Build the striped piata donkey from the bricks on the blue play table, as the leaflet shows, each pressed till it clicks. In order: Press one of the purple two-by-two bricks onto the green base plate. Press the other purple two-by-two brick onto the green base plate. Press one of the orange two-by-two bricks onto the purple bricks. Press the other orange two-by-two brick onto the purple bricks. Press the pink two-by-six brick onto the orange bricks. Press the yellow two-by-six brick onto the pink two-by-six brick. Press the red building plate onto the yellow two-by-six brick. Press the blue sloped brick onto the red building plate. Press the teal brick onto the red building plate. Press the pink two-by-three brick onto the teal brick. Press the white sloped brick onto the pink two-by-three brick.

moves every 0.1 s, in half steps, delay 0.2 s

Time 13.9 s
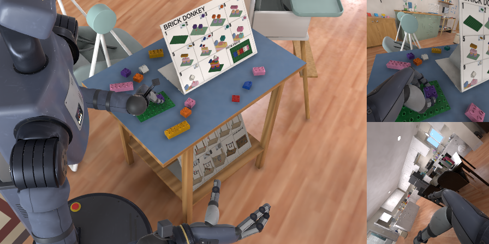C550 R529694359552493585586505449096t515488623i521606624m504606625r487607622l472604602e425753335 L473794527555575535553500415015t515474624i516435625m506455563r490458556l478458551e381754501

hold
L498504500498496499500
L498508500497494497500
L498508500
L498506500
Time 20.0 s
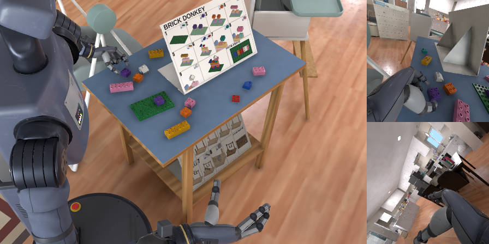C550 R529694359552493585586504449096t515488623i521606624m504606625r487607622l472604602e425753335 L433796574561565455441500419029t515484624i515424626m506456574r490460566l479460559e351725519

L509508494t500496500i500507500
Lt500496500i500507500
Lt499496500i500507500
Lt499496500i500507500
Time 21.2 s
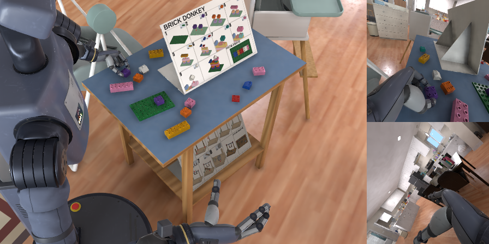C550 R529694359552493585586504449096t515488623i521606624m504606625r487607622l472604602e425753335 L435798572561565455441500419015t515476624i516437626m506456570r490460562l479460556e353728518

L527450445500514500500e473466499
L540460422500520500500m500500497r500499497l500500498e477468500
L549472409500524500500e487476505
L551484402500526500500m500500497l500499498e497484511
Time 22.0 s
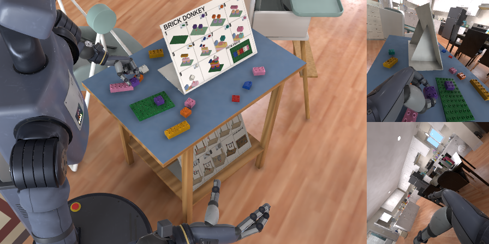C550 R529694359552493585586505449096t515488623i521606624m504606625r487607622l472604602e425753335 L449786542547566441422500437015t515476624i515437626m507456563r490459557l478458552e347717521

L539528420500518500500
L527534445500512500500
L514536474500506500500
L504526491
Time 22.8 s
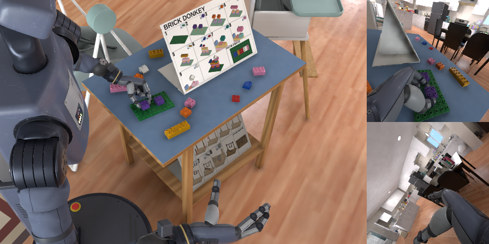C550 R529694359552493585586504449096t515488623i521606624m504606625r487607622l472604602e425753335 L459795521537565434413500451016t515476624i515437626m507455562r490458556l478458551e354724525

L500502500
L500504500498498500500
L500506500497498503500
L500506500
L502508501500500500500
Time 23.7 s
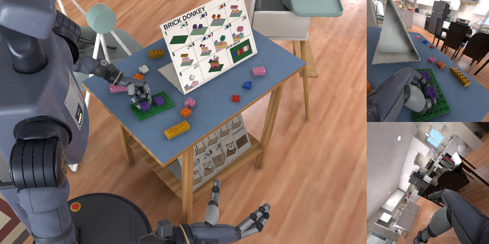C550 R529694359552493585586504449096t515488623i521606624m504606625r487607622l472604602e425753335 L460796521537565433413499451016t516476624i515437626m507455562r490458556l478458551e355725525

L500524498
L500524498
hold
L500514498
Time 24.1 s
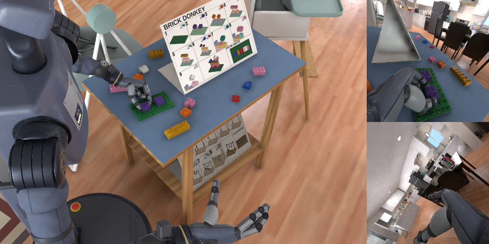C550 R529694359552493585586504449096t515488623i521606624m504606625r487607622l472604602e425753335 L460798521537564433413499451016t518477624i516437625m507455562r490458556l478458551e356727524

L499502496
L499500496
L500502498
hold
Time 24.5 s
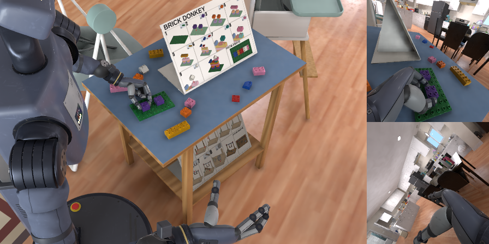C550 R529694359552493585586505449096t515488623i521606624m504606625r487607622l472604602e424753335 L460797521536565433413498451016t517477624i516437625m507455562r490458556l478458551e356726525

hold
L500510498
L500516498
L500522498
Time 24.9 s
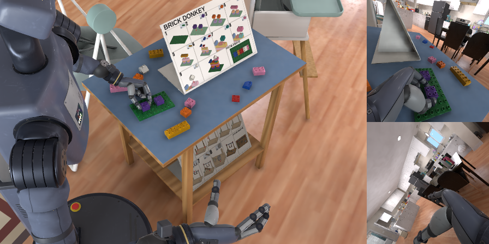C550 R529694359552493585586504449096t515488623i521606624m504606625r487607622l472604602e425753335 L460797521537565433413499451016t517476624i515437625m507455562r490458556l478458551e356726525

L500528498
L499534496
L499538496
L499538496
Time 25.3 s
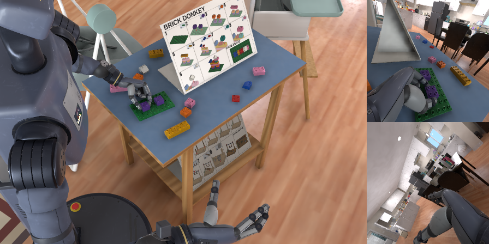C550 R528694358552493585586504449096t515488623i521606624m504606625r487607622l472604602e425753335 L460798521537564433413499451016t519477624i516437625m507455562r490458556l478458551e356727524

L499534494
L499520494
L500506494
L500504494
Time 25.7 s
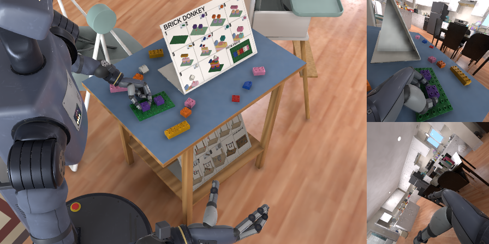C550 R528694358552493585586504449096t515488623i521606624m504606625r487607622l472604602e424753335 L460798522537564432412499452016t521477624i517438625m507455562r490458556l478458551e357727524

hold
L499506496
hold
hold
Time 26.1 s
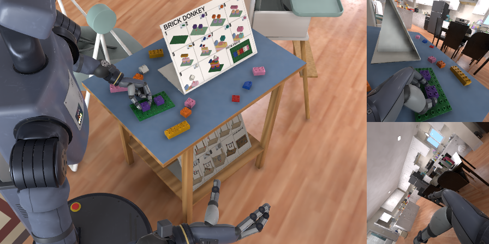C550 R529694359552493585586504449096t515488623i521606624m504606625r487607622l472604602e425753335 L460798521536565433413499451016t518477624i515437625m507455562r490458556l478458551e356726525

Le503492512
Le508478533
Le513472542
Le514476538
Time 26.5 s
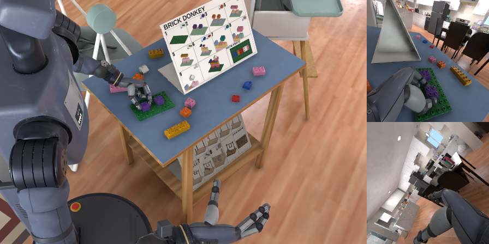C550 R529694359552493585586504449096t515488623i521606624m504606625r487607622l472604602e425753335 L460798521537565433413499451016t518477624i515437625m507455562r490458556l478458551e356725526

Le515478533
Le514480531
Le516482529
Le514486523
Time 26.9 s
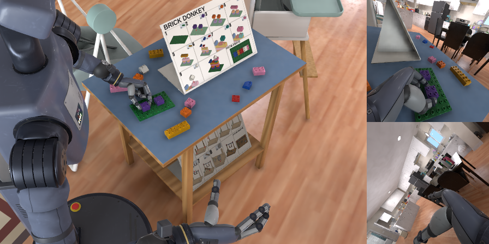C550 R529694359552493585586504449096t515488623i521606624m504606625r487607622l472604602e425753335 L460798521537565433413499451016t518477624i515437625m507455562r490458556l478458551e359719535

Le514486521
Le516486521
Le516488521
Lt502464487r500499499e515488519
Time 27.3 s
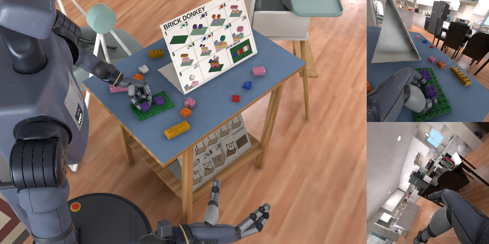C550 R529694359552493585586504449096t515488623i521606624m504606625r487607622l472604602e425753335 L460798521537564433413499451016t518477624i515437625m507455562r490458556l478458551e362715541

Le517490518
Le520488520
Le520488520
Le521488519
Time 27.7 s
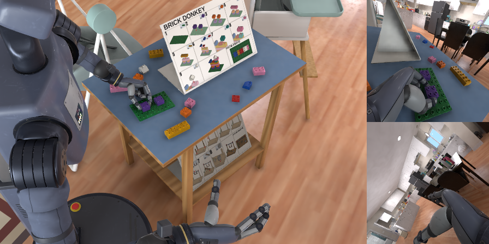C550 R529694359552493585586504449096t515488623i521606624m504606625r487607622l472604602e425753335 L460798521537564433413499451016t518477624i515437625m507455562r490457556l478458551e366711545

Le524486521
Le529484524
Le533484524
Le538484525
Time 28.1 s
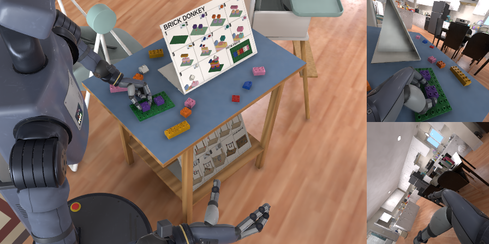C550 R529694359552493585586504449096t515488623i521606624m504606625r487607622l472604602e425753335 L460798521537564433413499451016t518477624i515437625m507455562r490457556l478458551e371708550

Lt501471491i505528488e539484525
Lt500488498i502511497
L498504499t500501500i500499500
Lt499502500i499498500
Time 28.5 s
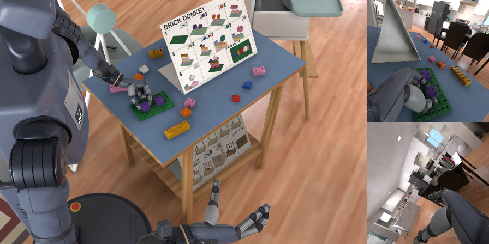C550 R529694359552493585586505449096t515488623i521606624m504606625r487607622l472604602e425753335 L460798521537564433413499451016t518477624i516437625m507455562r490457556l478458551e379703556

Lt499503500i499497500
Lt499504500i499496500
L500502500t498506500i499489500m500501505r500501502l500500502
L500490500t498502500i499487500m500501506r500502506l500502505e506486507
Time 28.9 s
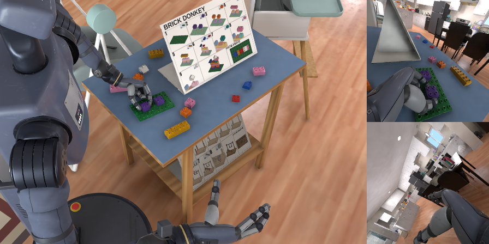C550 R529694359552493585586504449096t515488623i521606624m504606625r487607622l472604602e425753335 L460798521537565433413499451020t519480624i516435625m507455562r490457556l478458551e379703556

L500474500t498500500i499486500m500500506r500501504l500501503
L497466495507500504500t498498500i500495500m500500506r500501507l501502505
L489466488517500508500i500501500m500500505l501501504e440484476
L484474486519500510500t499499500i500504500m500501504r500501505l501501503e395518438
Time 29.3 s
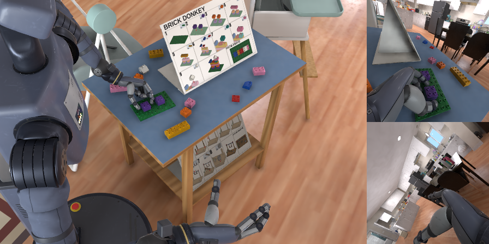C550 R529694359552493585586504449096t515488623i521606624m504606625r487607622l472604602e425753335 L460795521537565433413499451029t516483624i515423625m507456568r490459560l478460555e380700558

L484486488521500509500m500501503r500500502l500500502e384550410
L485496489521500511500r500500501e401564395
L487498489519502511500e423564394
L487500491521500511500e443558401
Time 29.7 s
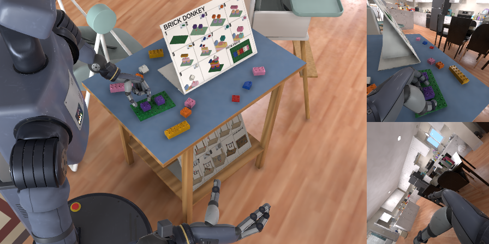C550 R529694359552493585586504449096t515488623i521606624m504606625r487607622l472604602e425753335 L457790519532576443413500450026t515482624i515425625m507457573r490460565l479461559e361703546

L489500488519500510500e462548415
L492506494512500507500e481530449
L497512497
L500514500
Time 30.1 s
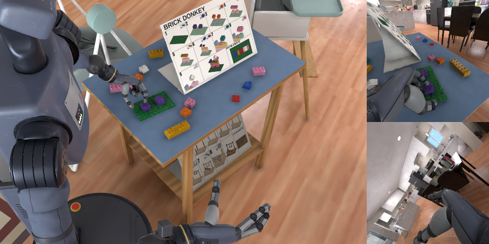C550 R529694359552493585586505449096t515488623i521606624m504606625r487607622l472604602e425753335 L454790517526585455413500450026t515482624i515425625m507457574r490460566l478461559e348715525

L500512502500500500500
L500512500
L498514499
L498520499i500499501
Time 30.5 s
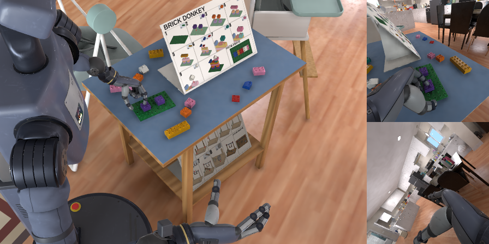C550 R529694359552493585586504449096t515488623i521606624m504606625r487607622l472604602e425753335 L453793517525587457413500451026t515482624i515426625m507457574r490460566l478461559e348717523

L498524499
L497528497
L495532495i499496502
Li498494502
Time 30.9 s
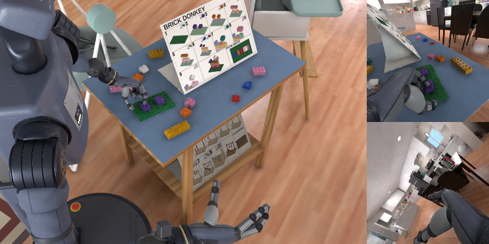C550 R529694359552493585586504449096t515488623i521606624m504606625r487607622l472604602e425753335 L454793518527587458413503450024t515482625i516428624m507457574r490460566l478461559e348717523

Li498493502
L494516493i497492502
L494496493i497491502
L497476497i497492501
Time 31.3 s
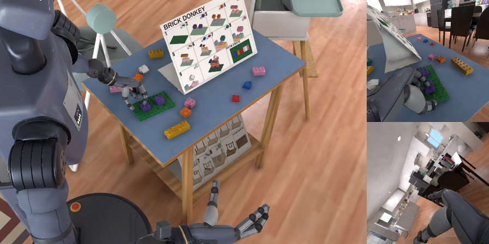C550 R529694358552493585586504449096t515488623i521606624m504606625r487607622l472604602e425753335 L454793518528586458413504450023t515482625i516430625m507457574r490460566l478461559e348718523

L502458500
L500466498i501502499
L500486498i502504499
Li501504499
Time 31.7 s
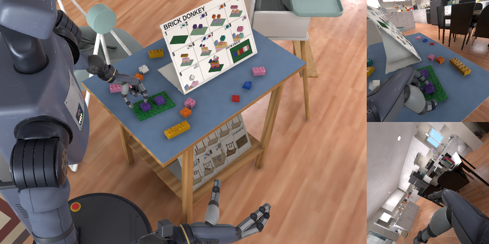C550 R529694359552493585586505449096t515488623i521606624m504606625r487607622l472604602e425753335 L453788517525587457413500451028t515482625i513420626m507457575r490460566l478461559e347715523

hold
Li500501500
Le504488517
Le509476535
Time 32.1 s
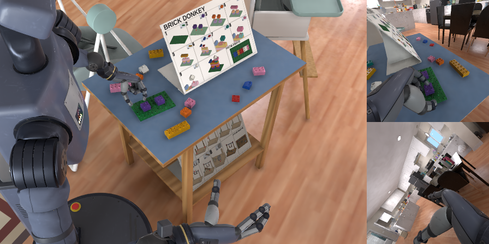C550 R529694359552493585586504449096t515488623i521606624m504606625r487607622l472604602e425753335 L453787517524587457413500451026t515482624i515424625m507457575r490460566l478461559e346714523

Le512472540
Le513474536
L500498500t500502500i500497500e511478528
L498484500500496500500t500507500i500493500e492494494
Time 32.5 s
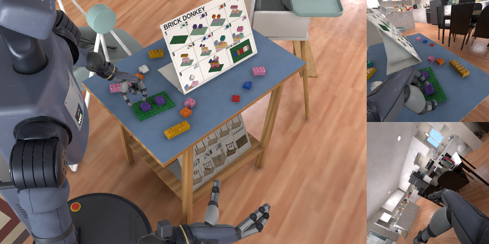C550 R529694359552493585586505449096t515488623i521606624m504606625r487607622l472604602e425753335 L453787517524587457413500451026t515482624i515425625m507457574r490460566l478461559e348711529

L499468502500490500500e473510458
L494464510500480500500e463524429
L493472520500470500500
L491482527498464499500
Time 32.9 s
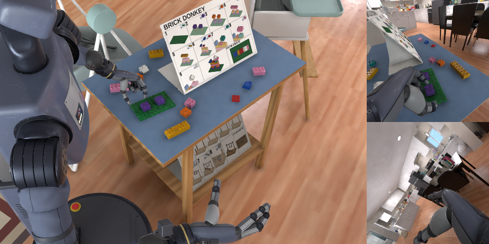C550 R529694359552493585586505449096t515488623i521606624m504606625r487607622l472604602e425753335 L453783518526587457415500448034t515487625i515419625m507457575r490460566l478461559e347709528

L491490531497462497500
L491496529497460495500
L492500527497462495500
L492500525497462495500
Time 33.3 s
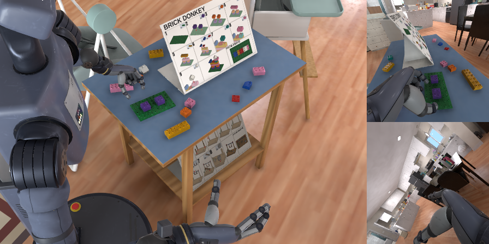C550 R529694359552493585586504449096t515488623i521606624m504606625r487607622l472604602e425753335 L452779523537586464430500428036t515488624i515418625m507457575r490460566l478461559e340716509

L492502525497462495500
L493502522496462493500
L493504522498462492500e528538418
L493504522499462494500e530530432
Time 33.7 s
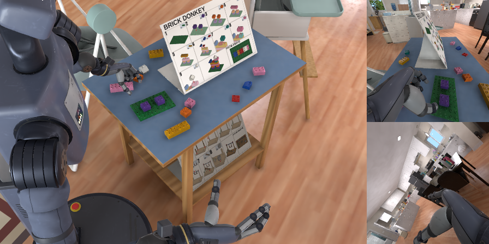C550 R529694359552493585586504449096t515488623i521606624m504606625r487607622l472604602e425753335 L450779529549583474454500411036t515488624i515418625m507457575r490460566l478461559e342726489

L493504520499462496500e531526444
L495504520500462498500e533528450
L497504519500462500500e536530456
L497504521500460500500e540530463
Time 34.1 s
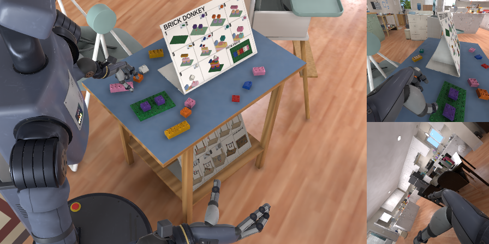C550 R529694359552493585586504449096t515488623i521606624m504606625r487607622l472604602e425753335 L449779535558580488480500402036t515488624i515418625m507457575r490460566l478461559e347733474

L497506521500460502500e541530473
L497506521499462504500e540532486
L497506521500462506500e540532496
L497506521498462509500e540532510
